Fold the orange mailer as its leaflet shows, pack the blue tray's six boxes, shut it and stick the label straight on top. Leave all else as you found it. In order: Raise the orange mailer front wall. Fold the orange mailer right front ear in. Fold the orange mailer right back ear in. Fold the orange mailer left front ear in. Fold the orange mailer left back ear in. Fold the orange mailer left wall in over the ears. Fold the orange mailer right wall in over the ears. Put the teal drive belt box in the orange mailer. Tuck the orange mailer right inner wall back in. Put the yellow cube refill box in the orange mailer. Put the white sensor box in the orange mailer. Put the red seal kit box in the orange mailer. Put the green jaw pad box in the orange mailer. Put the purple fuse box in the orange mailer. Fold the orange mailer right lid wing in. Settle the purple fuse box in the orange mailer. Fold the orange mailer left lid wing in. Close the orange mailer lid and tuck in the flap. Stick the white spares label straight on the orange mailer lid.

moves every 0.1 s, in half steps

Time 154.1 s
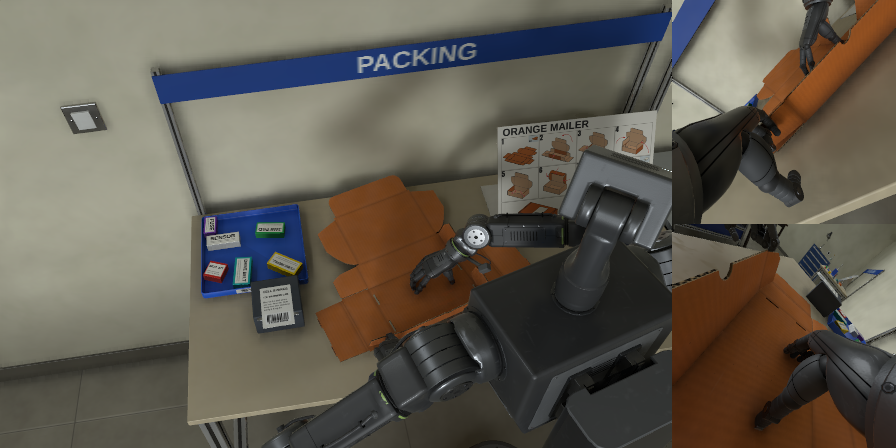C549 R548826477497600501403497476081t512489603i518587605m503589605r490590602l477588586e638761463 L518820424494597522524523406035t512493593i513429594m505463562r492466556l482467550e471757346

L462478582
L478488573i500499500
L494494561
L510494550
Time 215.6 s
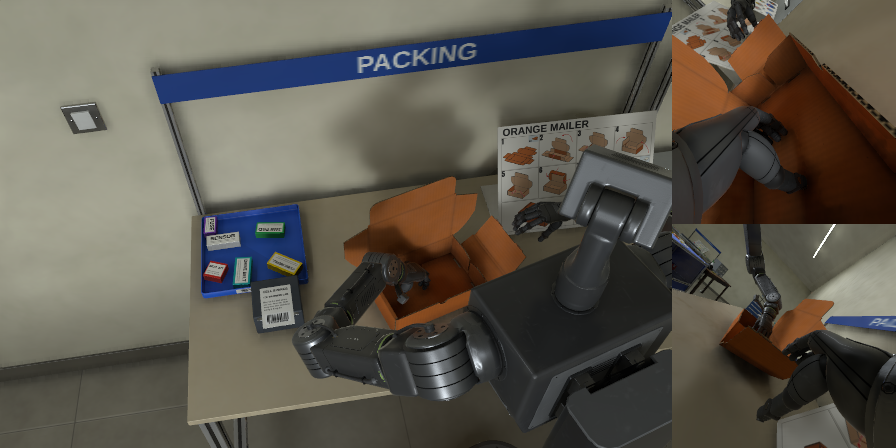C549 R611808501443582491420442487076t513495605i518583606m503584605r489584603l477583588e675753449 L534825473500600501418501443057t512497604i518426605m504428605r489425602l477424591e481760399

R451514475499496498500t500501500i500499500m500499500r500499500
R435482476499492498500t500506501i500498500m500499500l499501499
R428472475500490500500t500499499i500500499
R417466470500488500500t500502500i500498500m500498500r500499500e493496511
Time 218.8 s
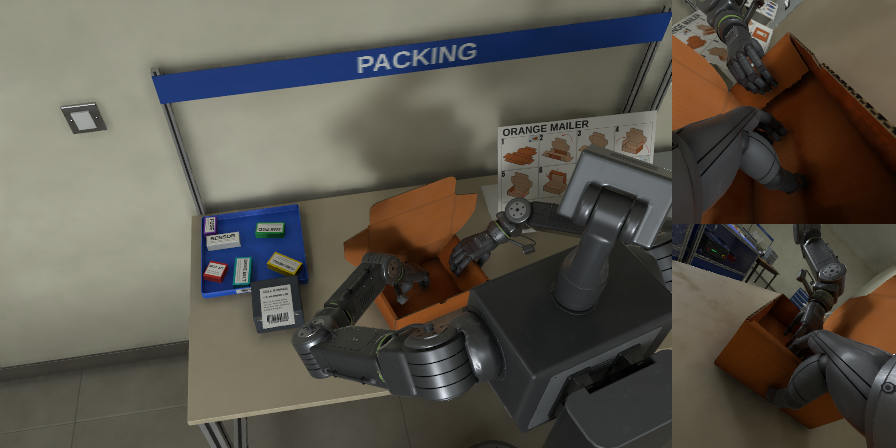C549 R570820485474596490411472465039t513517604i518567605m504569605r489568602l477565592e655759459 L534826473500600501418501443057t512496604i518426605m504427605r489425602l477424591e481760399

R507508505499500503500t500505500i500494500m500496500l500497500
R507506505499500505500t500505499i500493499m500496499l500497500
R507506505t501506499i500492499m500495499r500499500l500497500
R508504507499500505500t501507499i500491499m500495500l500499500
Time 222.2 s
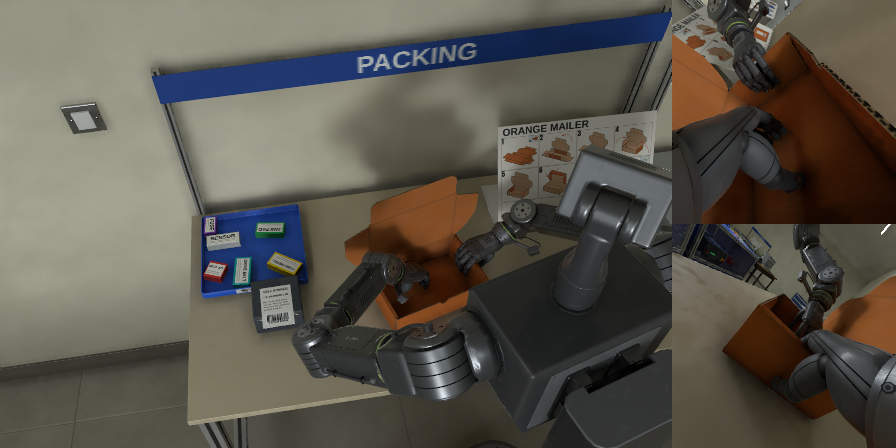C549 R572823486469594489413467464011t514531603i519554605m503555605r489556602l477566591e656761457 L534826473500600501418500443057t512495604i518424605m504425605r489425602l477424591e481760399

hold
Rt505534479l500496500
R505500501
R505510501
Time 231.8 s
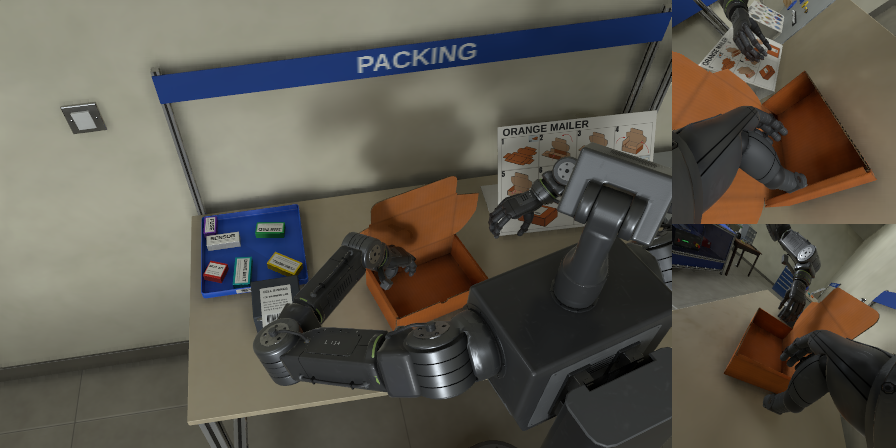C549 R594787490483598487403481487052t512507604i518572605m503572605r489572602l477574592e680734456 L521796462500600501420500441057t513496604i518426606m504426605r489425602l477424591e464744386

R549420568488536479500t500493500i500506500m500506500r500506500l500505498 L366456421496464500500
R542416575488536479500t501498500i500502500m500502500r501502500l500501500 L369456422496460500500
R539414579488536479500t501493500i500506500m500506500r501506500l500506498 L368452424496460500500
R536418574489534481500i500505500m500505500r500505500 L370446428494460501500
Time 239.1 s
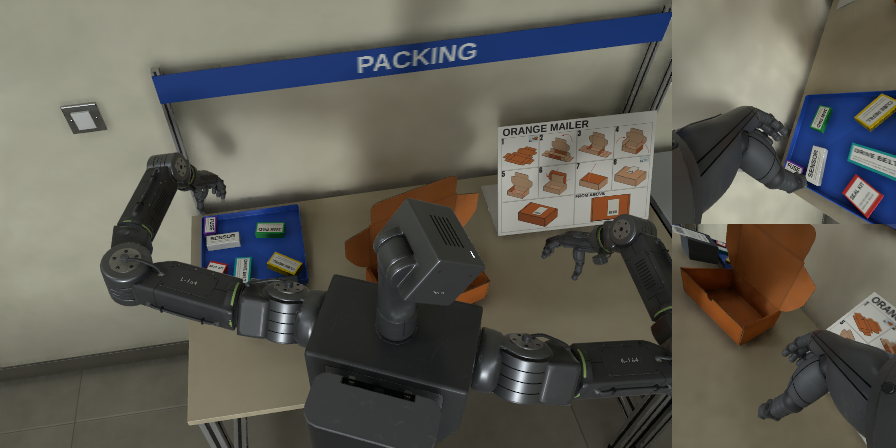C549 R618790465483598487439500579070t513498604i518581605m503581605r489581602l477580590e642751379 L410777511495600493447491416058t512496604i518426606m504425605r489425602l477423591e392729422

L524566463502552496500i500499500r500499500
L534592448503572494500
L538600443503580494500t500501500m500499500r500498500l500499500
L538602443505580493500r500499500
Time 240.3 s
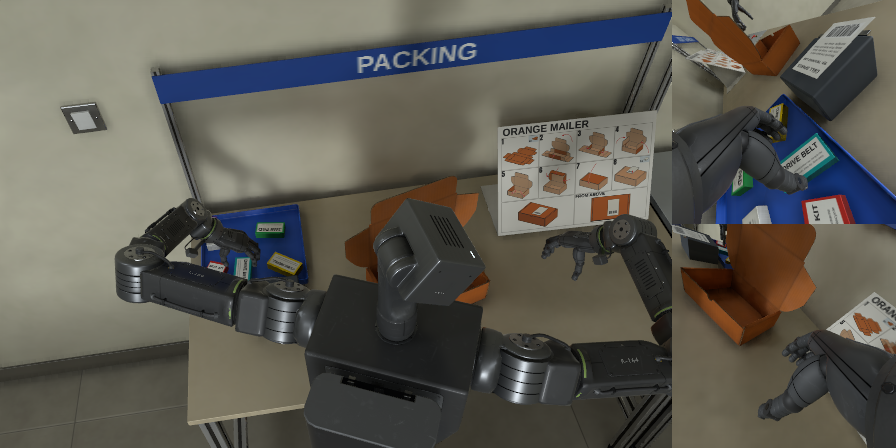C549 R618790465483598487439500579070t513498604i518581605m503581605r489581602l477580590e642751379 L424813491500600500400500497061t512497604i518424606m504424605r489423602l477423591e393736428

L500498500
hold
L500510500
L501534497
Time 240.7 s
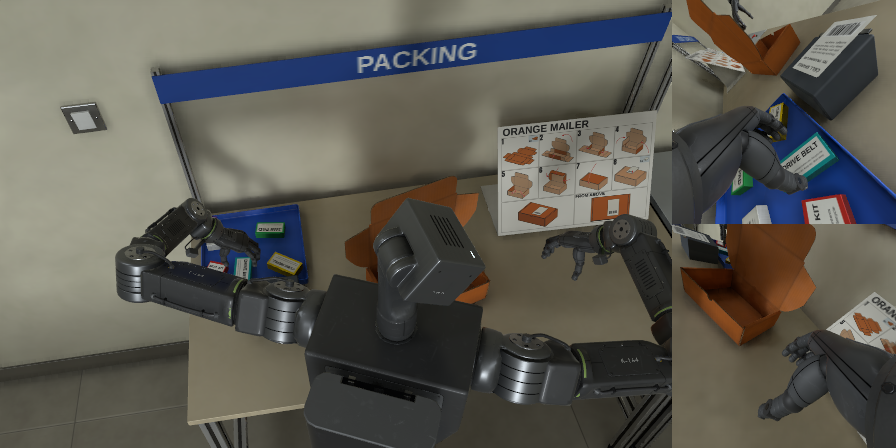C549 R618790465483598487439500579070t513498604i518581605m503581605r489581602l477580590e642751379 L424814492500600499400500497061t512498604i518424606m504424605r489423602l477423591e393737429

L501554497
L501558497
L501546497
L499526498
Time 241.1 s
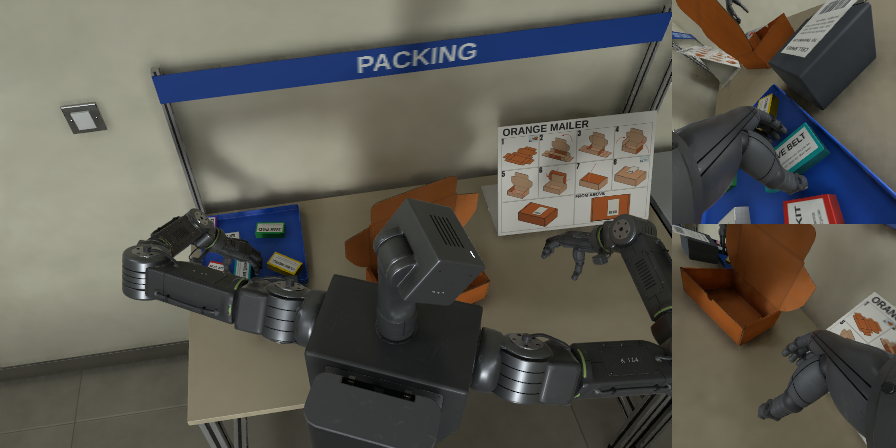C549 R618790465483598487439500579070t513498604i518581605m503581605r489581602l477580590e642751379 L424823491500600499400500497061t512498604i518424606m504424605r489423602l477423591e395740432

hold
hold
Lt500499500r500503500l500502501
Lt500494500i499502500m500502500
Lt500498500i499500500r500502500
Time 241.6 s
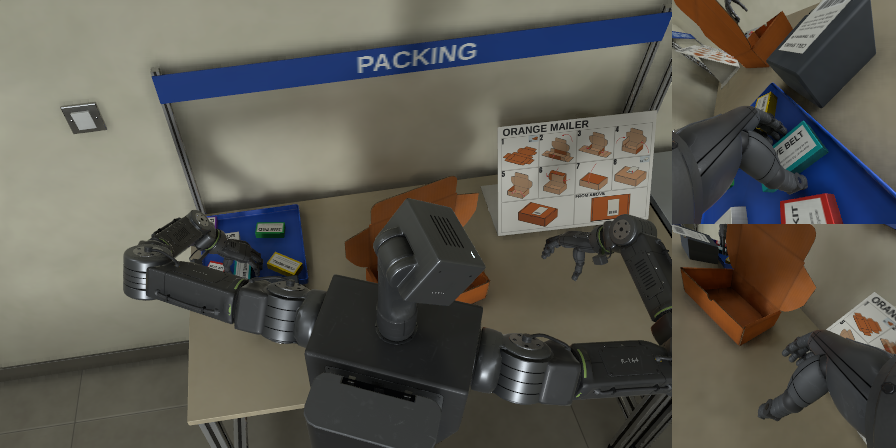C549 R618790465483598487439500579070t513498604i518581605m503581605r489581602l477580590e642751379 L424824492500600499400500497059t512496604i518424606m504424605r489426602l477424592e395741432

Lt500498500i500501500m500501500
Lt500493500i500504500m500503500r500503500l500503500
Lt500498500i500503500m500504500
Lt500499500i500504500l500501500
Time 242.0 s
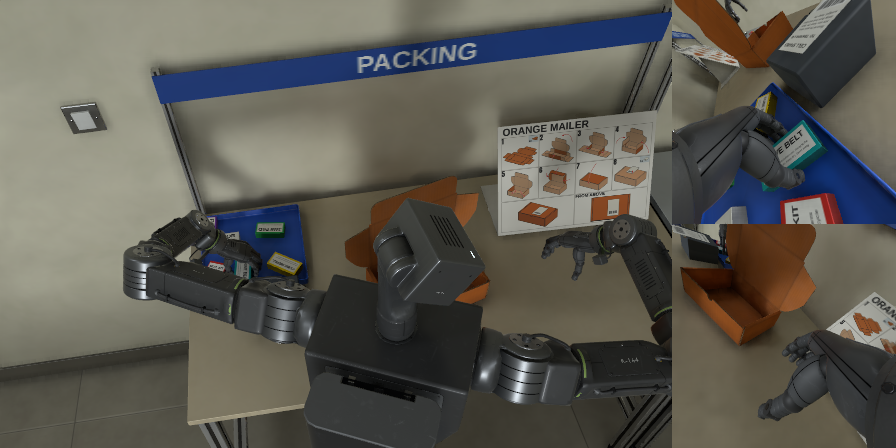C549 R618790465483598487439500579070t513498604i518581605m503581605r489581602l477580590e642751379 L424824492500600499400500497050t513491605i517428606m504428605r489429602l477428592e395741432

Lt500496500i500501500
Lt500499500m500501500r500502500l500501500
Lr500503500l500503500
Lt500495500i500503500m500502500
Lt500499500i500501500
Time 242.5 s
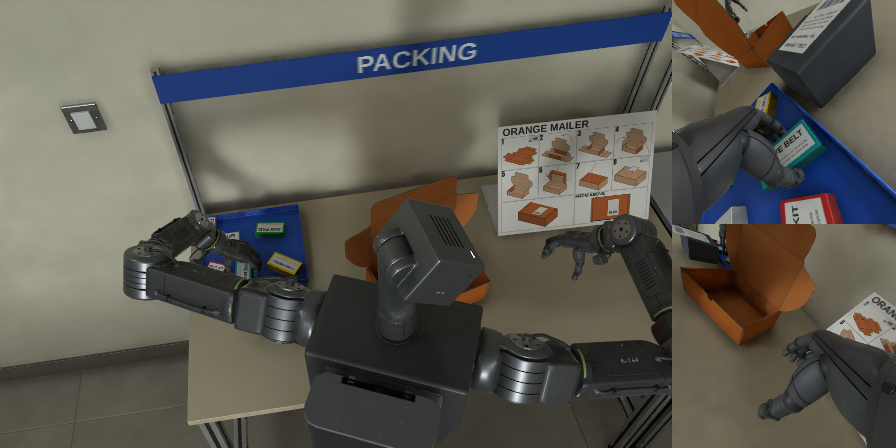C549 R618790465483598487439500579070t513498604i518581605m503581605r489581602l477580590e642751379 L424824492500600499400500497047t513489605i517429606m504430605r489431602l477430592e395741432

Lt500499500m500501500
Lt500493499i500503500m500503500r500504500l500504500
Lt501488498i500506499m500504499r500501500l500500499
Lt501488498r500504500l500503500
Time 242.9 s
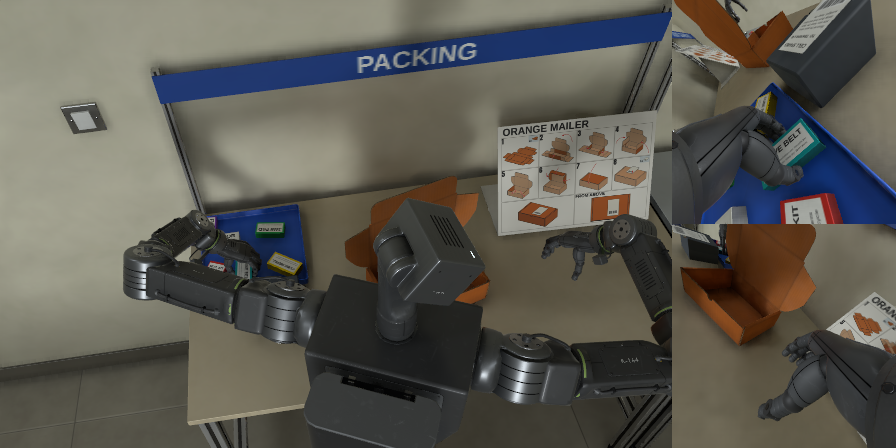C549 R618790465483598487439500579070t513498604i518581605m503581605r489581602l477580590e642751379 L424824492500600499400500497042t513486604i517432605m504432605r489433602l477432592e395741432

Lt500487498i500506499m500504499r500502500
hold
Lt500486498i500508500m500506500r500502500l500503500
hold
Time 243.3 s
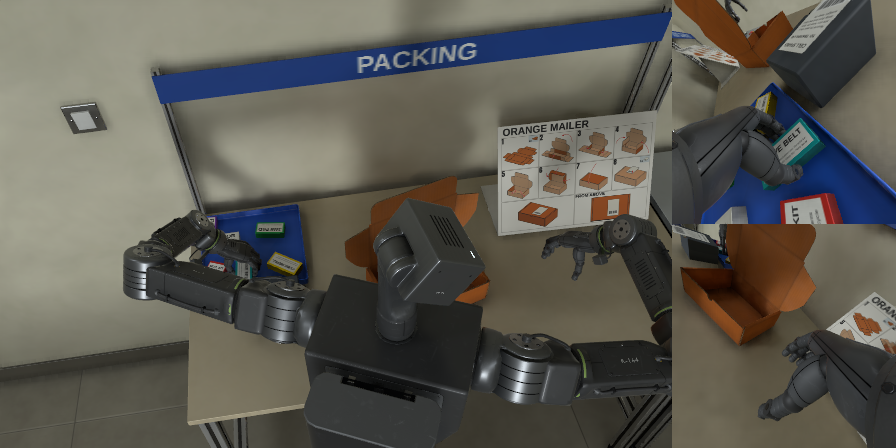C549 R618790465483598487439500579070t513498604i518581605m503581605r489581602l477580590e642751379 L424824492500600499400500497040t513485604i517432605m503432605r489433602l477435592e395741432

hold
L501500497t500485497r500503500
Lm500505499
hold
L501494497
L499482498
L499462498
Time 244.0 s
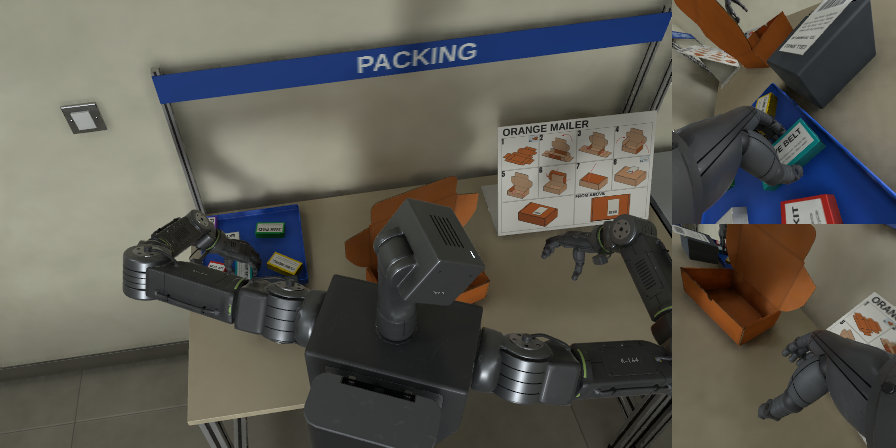C549 R618790465483598487439500579070t513498604i518581605m503581605r489581602l477580590e642751379 L424823491500600499400500497040t513485604i517432606m503433605r489434602l477436592e395740432

L502438499
L502434499
L501454497
hold
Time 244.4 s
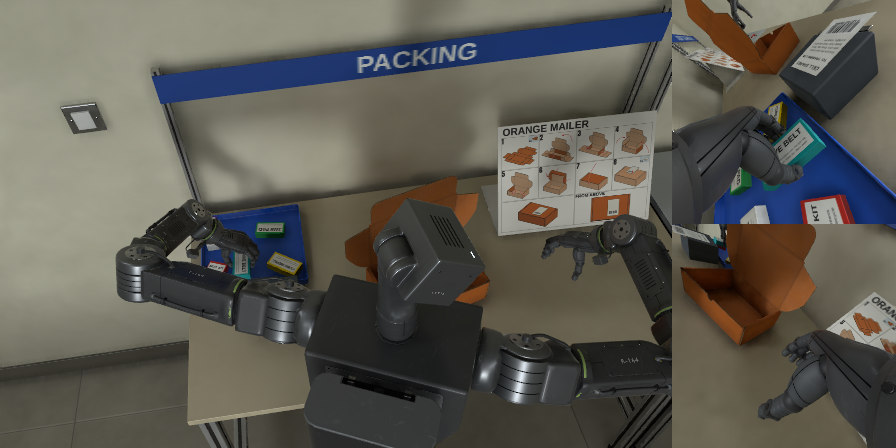C549 R618790465483598487439500579070t513498604i518581605m503581605r489581602l477580590e642751379 L424813492500600500400500497040t513485604i517432606m503433605r489434602l477436592e393736429

hold
Lt499485497r501503499
hold
L508490493502498499500
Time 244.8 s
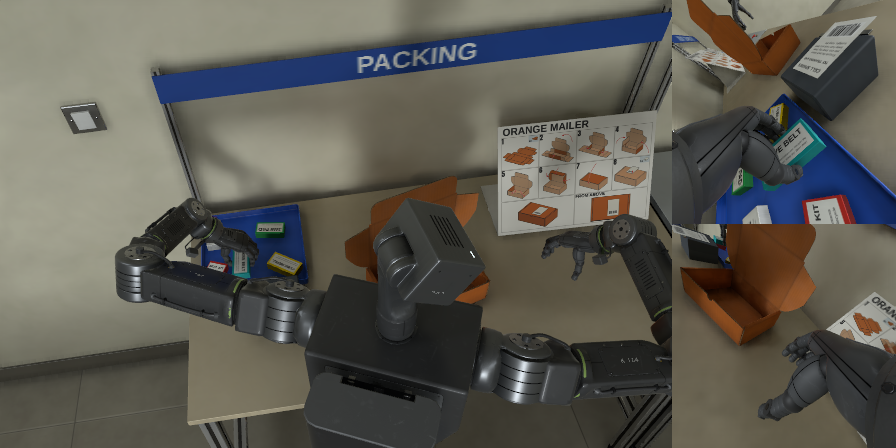C549 R618790465483598487439500579070t513498604i518581605m503581605r489581602l477580590e642751379 L424813492500600499400500497040t513485604i517432606m503433605r490434602l477436592e393736428

L523470484502496499500
L539450475500494500500
L547438470500494500500
L552444465500492500500
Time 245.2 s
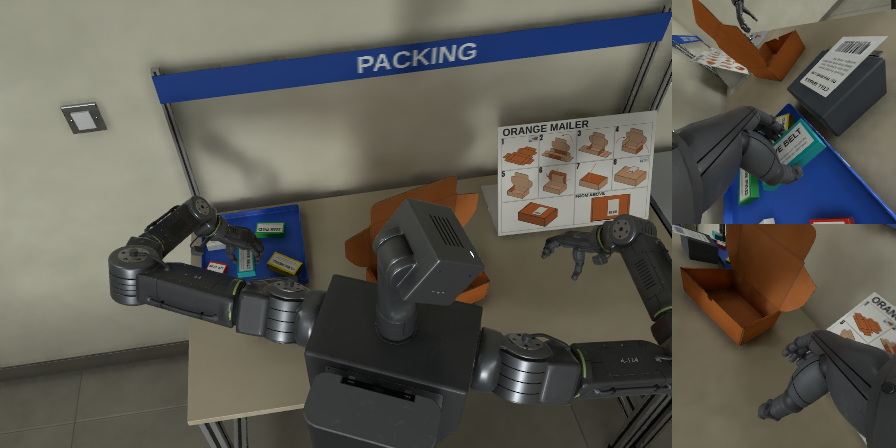C549 R618790465483598487439500579070t513498604i518581605m503581605r489581602l477580590e642751379 L429806488500600500400500494040t513485604i517432606m503433605r490434602l477436592e392732424

L558460461500492500500
L565476457499492498500
L570484457499494498500
L570488457499494498500
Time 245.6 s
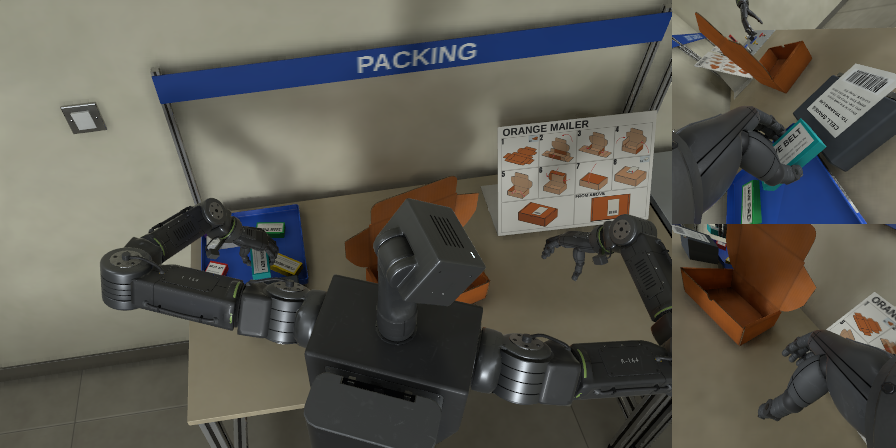C549 R618790465483598487439500579070t513498604i518581605m503581605r489581602l477580590e642751380 L440801482500600500401500489040t513485604i517432606m503433605r490434602l477436592e391728419

L569492455499492498500e497494483
L570496452499492498500
L570498450501492497500
L566498447500494500500
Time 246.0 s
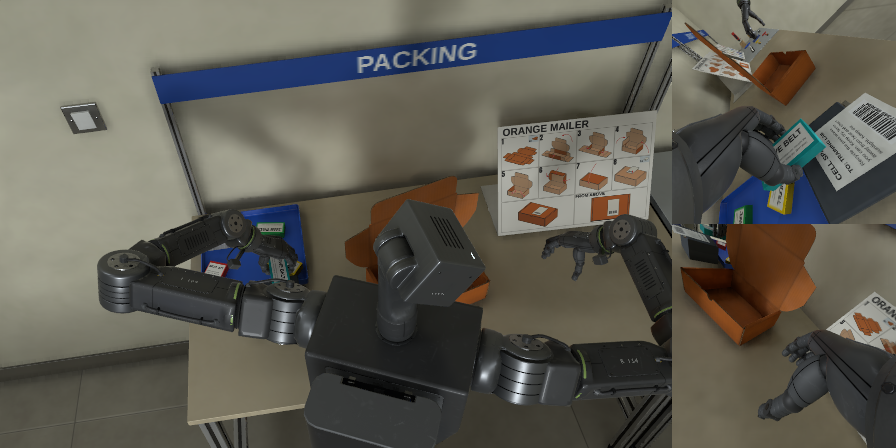C549 R618790465483598487439500579070t513498604i518581605m503581605r489581602l477580590e642751380 L453800474500600500401500485040t513485604i517432606m503433605r490434602l477436592e391726417

L559498442500494500500
L553498436499494498500
L550500431501492497500
L539500440
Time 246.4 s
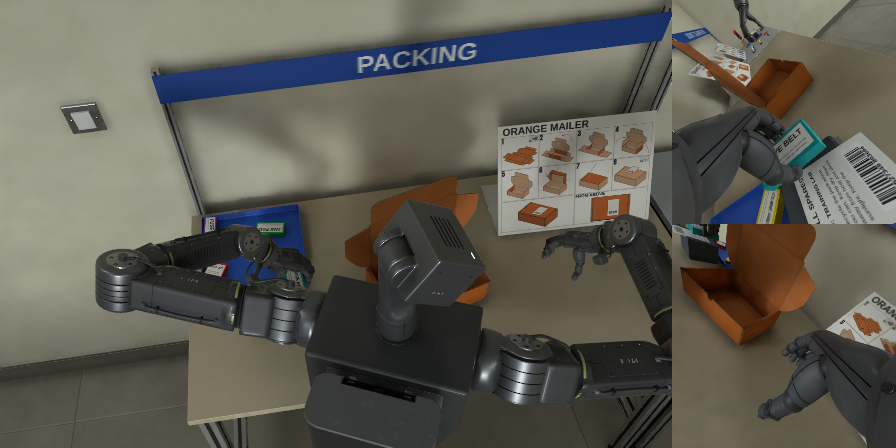C549 R618790465483598487439500579070t513498604i518581605m503581605r489581602l477580590e642751380 L463800463500600500402500480040t513485604i517432606m503433605r490434602l477436592e391723415

L524498463
hold
hold
hold
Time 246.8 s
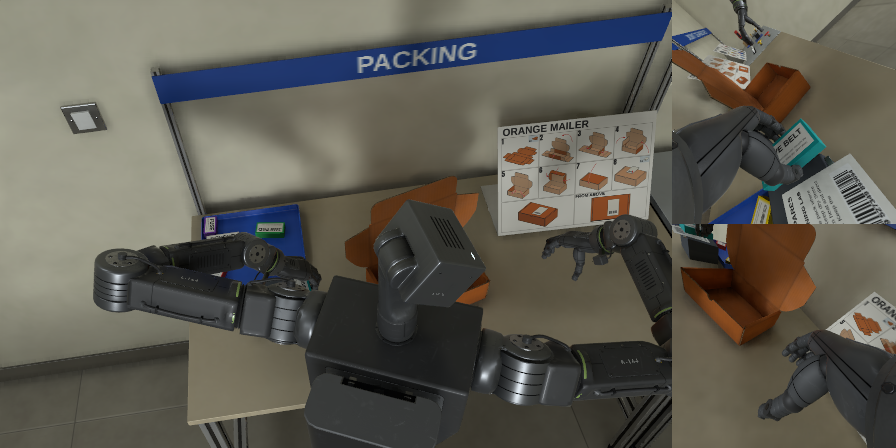C549 R618790465483598487439500579070t513498604i518581605m503581605r489581602l477580590e642751380 L466800459500600500402500479040t513485604i517432606m503433605r490434602l477436592e392722414

L499500498
R499496498e498496501 Le499502503
R499492498e499492503 L501502497
R499484498e498484501 Le499494510
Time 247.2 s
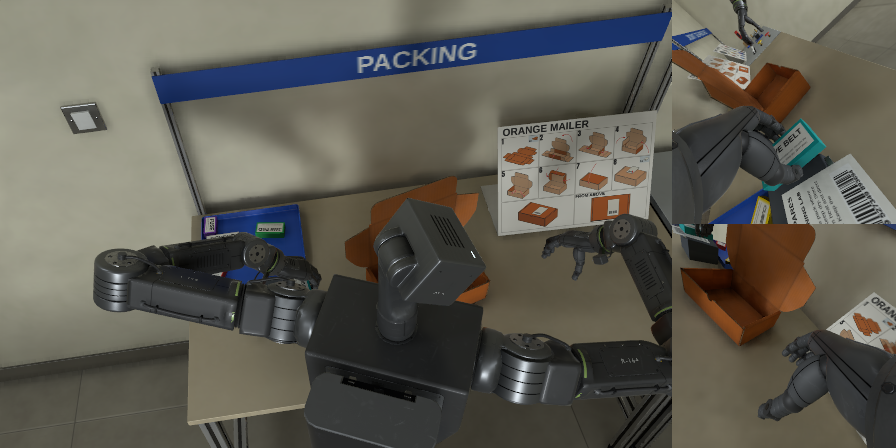C549 R618789465483598487439500579070t513498604i518581605m503581605r489581602l477580590e642751380 L466800459500600500402500479040t513485604i517432606m503433605r490434602l477436592e391722415

R499476498e500476500 L499502498e499488514
R499466498e500466500 Le501480518
R499460498e500460500 Le501478522
R501454497e500456500 Lt498485497m501505499r500502500e501476522
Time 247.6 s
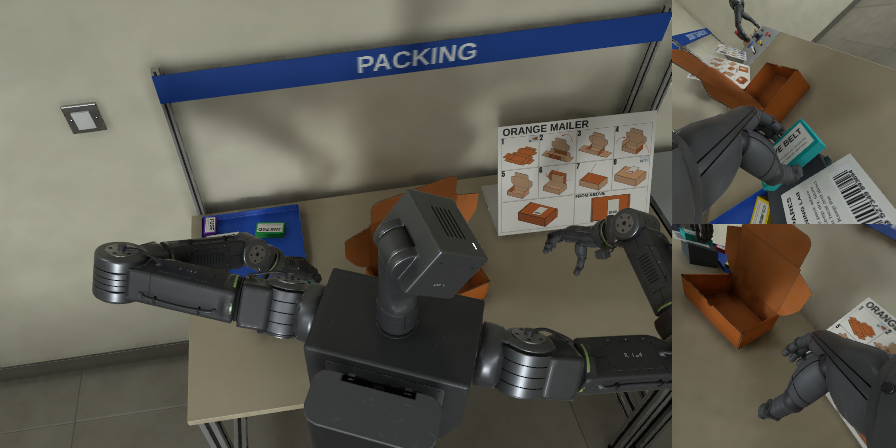C549 R618784465483598487439500579070t513498604i518581605m503581605r489581602l477580590e642745380 L466800459500600500402500479040t513485604i517432606m503433605r490434602l477436592e391719417

R501452497e500454500 Le502476524
R499452498e501454502 Le502476524
R499452498e499456503 Le503478521
R499456498e498458501 L499498498e502480520
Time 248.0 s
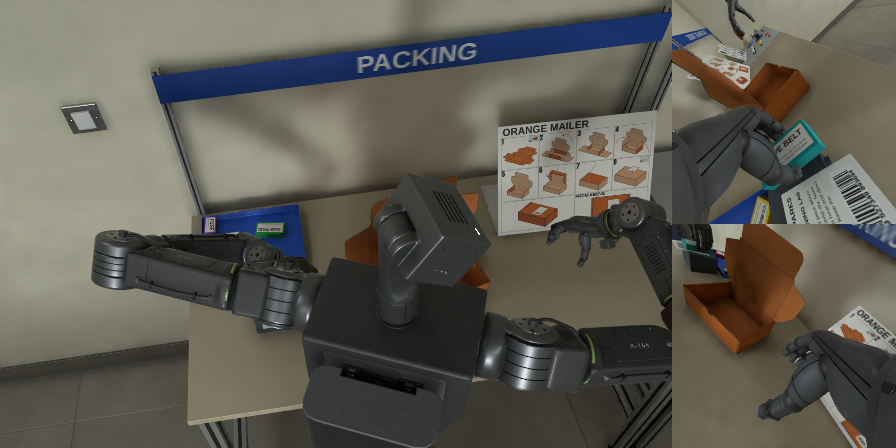C549 R618776465483598487439500579070t513498604i518581605m503581605r489581602l477580590e642737380 L466800458500600500402500479040t512485604i518433606m504433605r490433602l477436592e392715421

R499462498e498462501 Le503484517
R499472498e500470500 L499496498
R499480498e500482500 Lt501486497
hold
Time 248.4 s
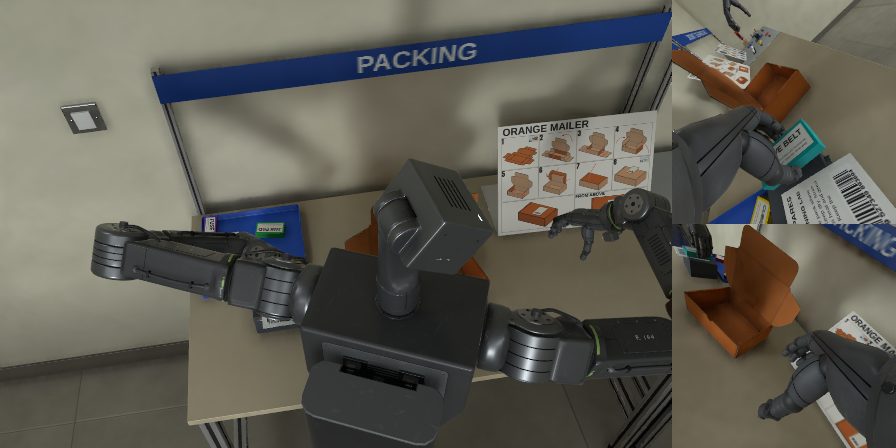C549 R618771465483598487439500579070t513498604i518581605m503581605r489581602l477580590e642731380 L466800459500600500402500479040t512485604i518433606m504433605r490433602l477436592e392712424

hold
hold
hold
L521498481500496500500
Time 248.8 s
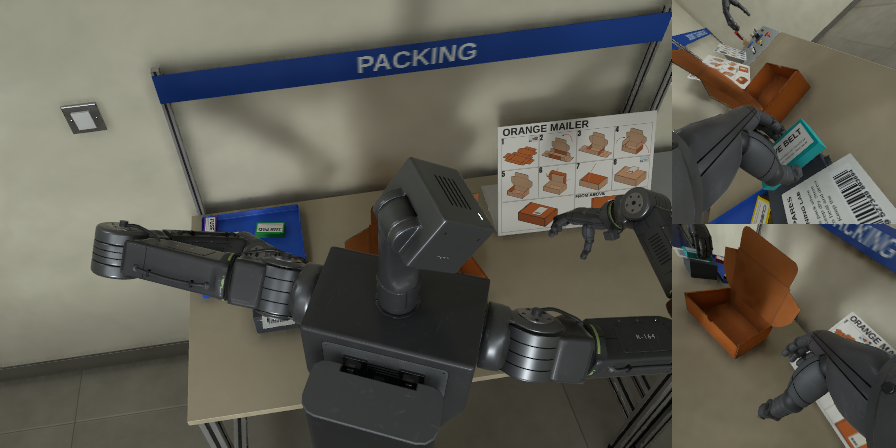C549 R618770465483598487439500579070t513498604i518581605m503581605r489581602l477580590e642731380 L466800459500600500402500479040t512485604i518433606m504433605r490433602l477436592e392712424

L543500466498494501500
L559498454500492500500
R501498497 L563498456500492500500
L569496479502492499500
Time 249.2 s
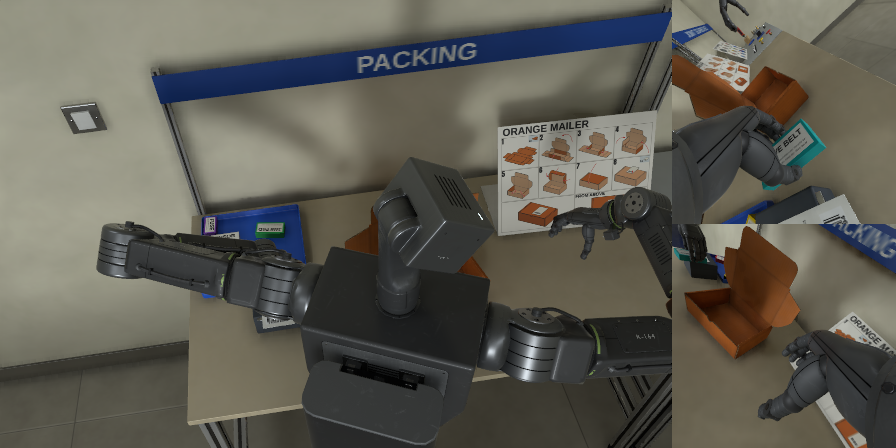C549 R618770465483598487439500579070t513498604i518581605m503581605r489581602l477580590e642731380 L476800451500600500403500475040t512485604i518433606m504433605r490433602l477436592e393716426

L574498503502492499500
L578498522500492500500
L576498527500492500500
L577498529500494500500
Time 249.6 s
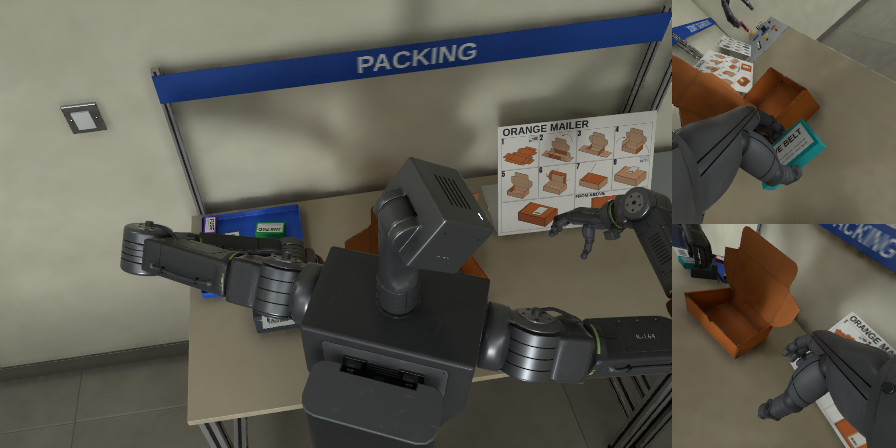C549 R618770465483598487439500579070t513498604i518581605m503581605r489581602l477580590e642731380 L489800455499600499405499470040t512485604i518433606m504433605r490433602l477436592e397727436

L576498527502494499500
L577498529502492499500
L577498529502492499500
L577498529502492499500t502485498
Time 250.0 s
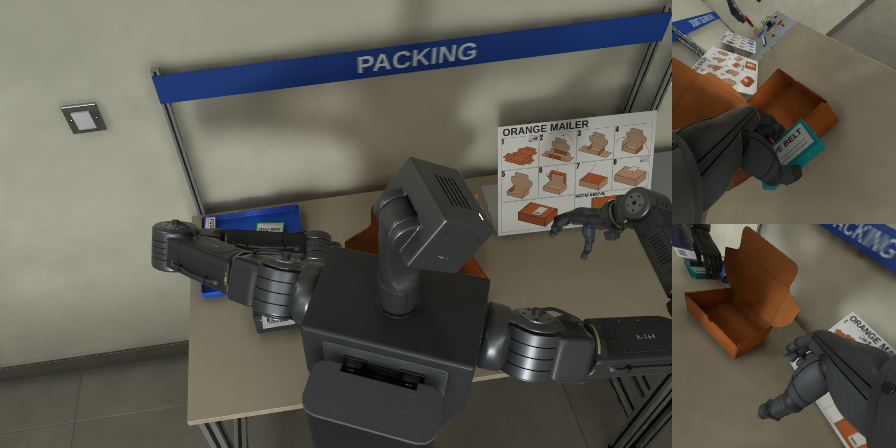C549 R618770465483598487439500579070t513498604i518581605m503581605r489581602l477580590e642731379 L503800460500600500406499466040t512485604i518433606m504433605r490433602l477436592e407739447

L577498529502492499500
L577498529502492499500
L576498527500494500500
L576498527500496500500
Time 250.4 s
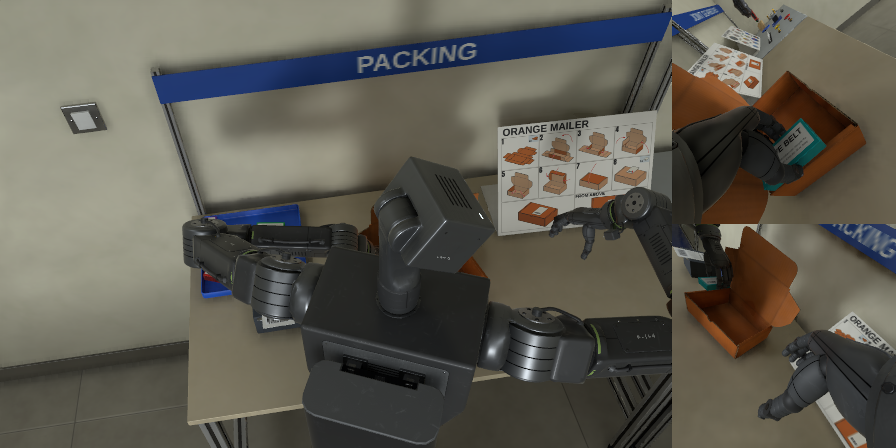C549 R618770465483598487439500579070t513498604i518581605m503581605r489581602l477580590e642731379 L517800466499600500407499462040t514485605i518432606m504433605r490433602l477436592e419748455

L577496529
L577498529501498497500t499486497e576522539
L575498530
L574498528
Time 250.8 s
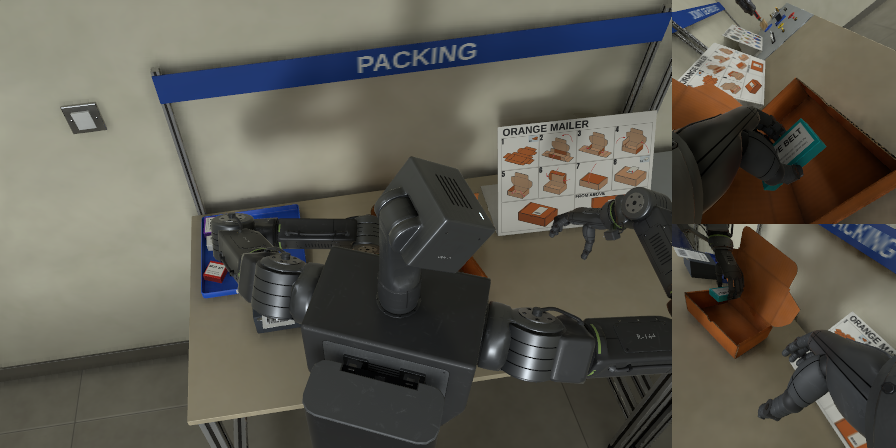C549 R618770465483598487439500579070t513498604i518581605m503581605r489581602l477580590e642731379 L531800471500600499408500461040t513485605i518432606m504433605r490433602l477436592e433753462

L574498528
L574498528
L574500528
L569510527
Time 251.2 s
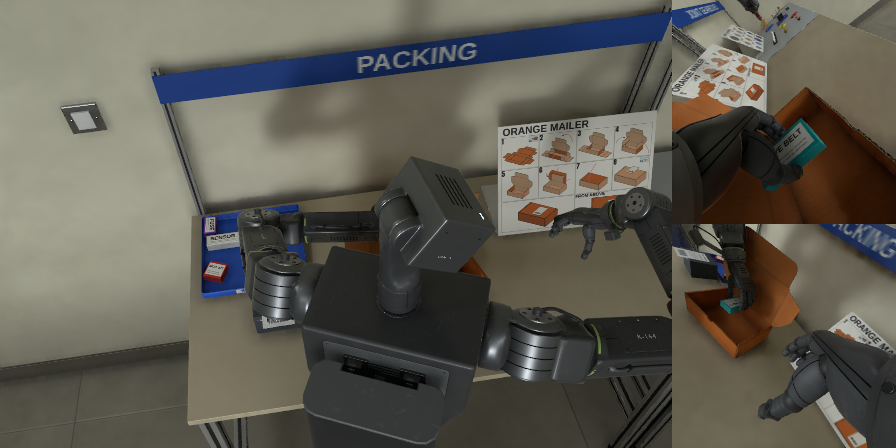C549 R618770465483598487439500579070t513498604i518581605m503581605r489581602l477580590e642731379 L545800477500600499408499461040t513485605i518432606m504433605r490433602l477436592e446755467

L564524525
L557534522
L552540521
L533552513
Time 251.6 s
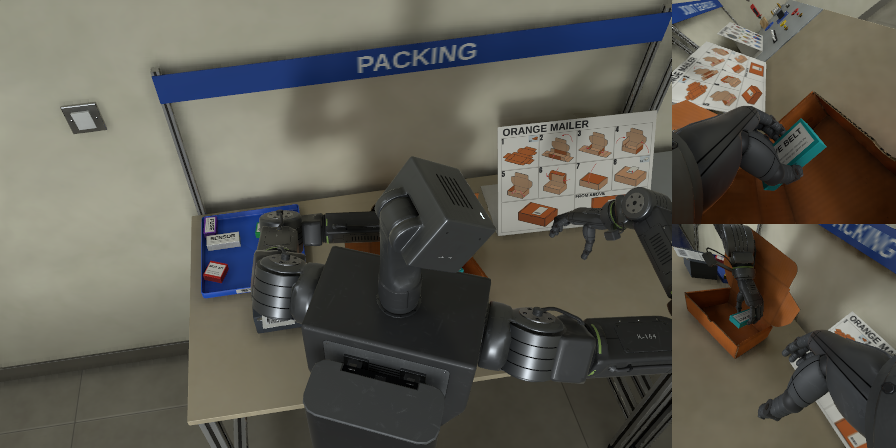C549 R618770465483598487439500579070t513498604i518581605m503581605r489581602l477580590e642731379 L556806481500600499408500461040t513485605i518432606m504433605r490433602l477436592e458758468

L516568507
L503580501e515526482
L496580498
L496566498
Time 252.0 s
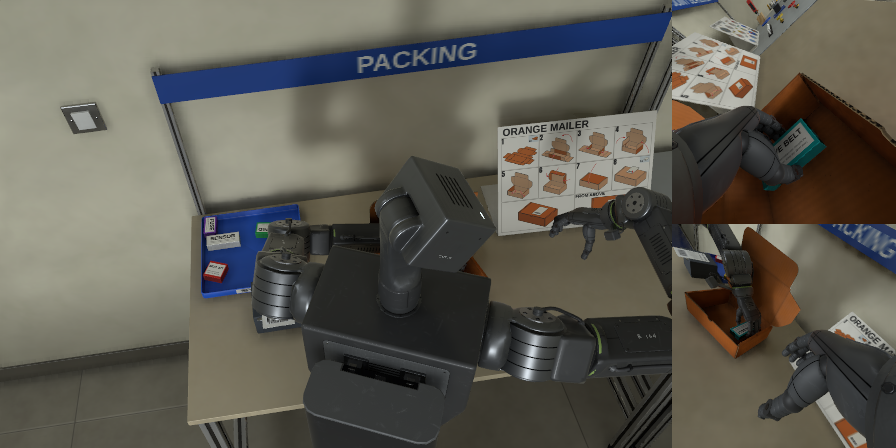C549 R618770465483598487439500579070t513498604i518581605m503581605r489581602l477580590e642731379 L557820481500600499408500461040t513485605i518432606m504433605r490433602l477436592e462762465

L495548499
L497526499
hold
hold
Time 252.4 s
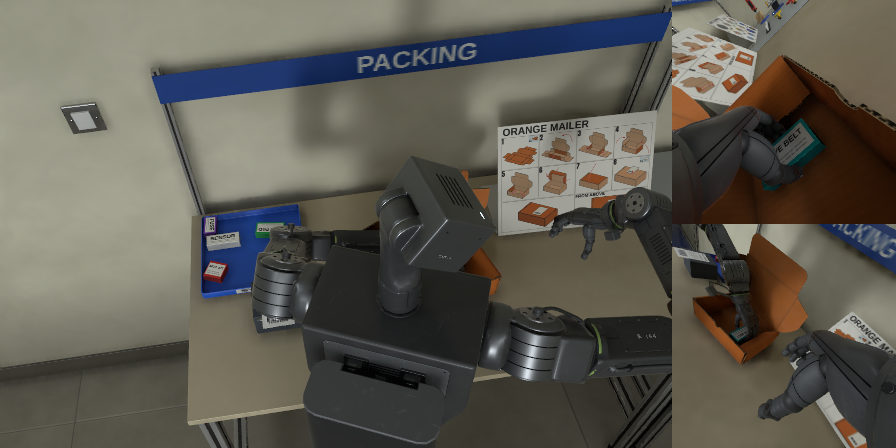C549 R618770465483598487439500579070t513498604i518581605m503581605r489581602l477580590e642731379 L557824481500600500408500461040t513485605i518432606m504433605r490433602l477436592e462764463

hold
L503494498
L511490496
L521490492500502500500
L525494492
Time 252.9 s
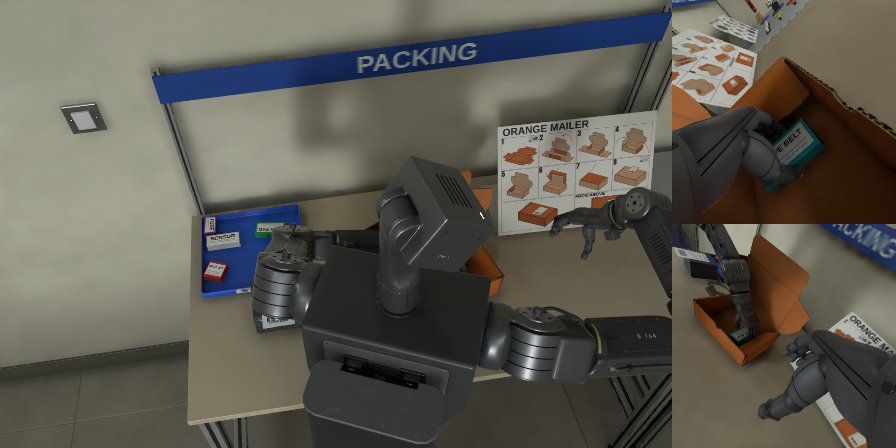C549 R618770465483598487439500579070t513498604i518581605m503581605r489581602l477580590e642731379 L559823481500600500408500461040t513485605i518432606m504433605r490433602l477436592e464764463

L525502492
L521508492500502500500
L511508496
L504504495
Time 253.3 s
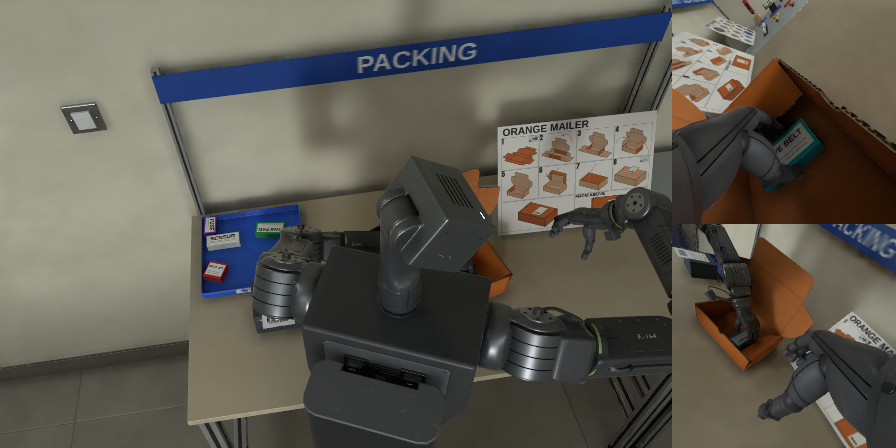C549 R618770465483598487439500579070t513498604i518581605m503581605r489581602l477580590e642731379 L563824480500600500407500462040t513485605i518432606m504433605r490433602l477436592e468765463

hold
hold
hold
hold
L498502497500502500500 B501498502
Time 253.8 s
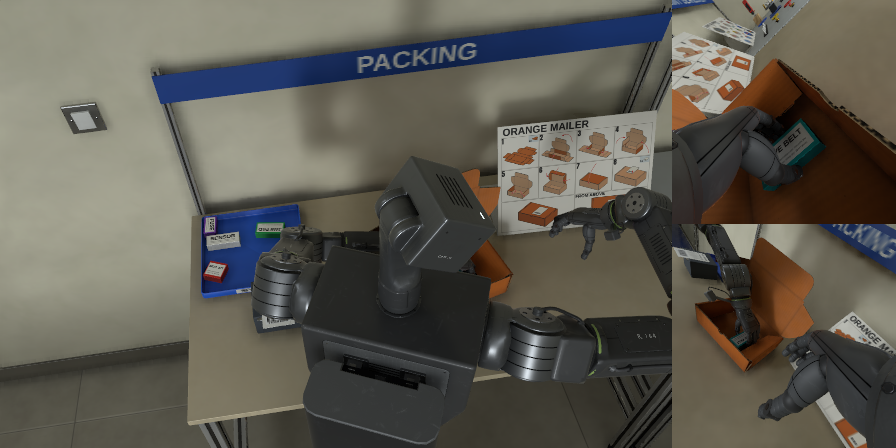C549 R618770465483598487439500579070t513498604i518581605m503581605r489581602l477580590e642731379 L563824480500600500407500462040t513485604i518433606m504433605r490433602l477436592e468765463

L498502492500504500500 B502496506
L498502489500506500500 B503493510
L497500488500506500500 B504490513
L497500483500508500500 B505488516
